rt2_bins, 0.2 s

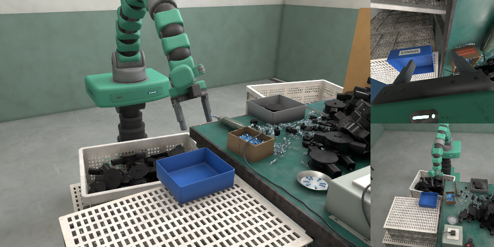R 728 -16 85, 40 8 -91, -16 99 2, 91. Camera 1513 -467 473, -81 43 -40, 46 89 0

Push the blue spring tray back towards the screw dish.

0 135 96 106 126 128 113 44
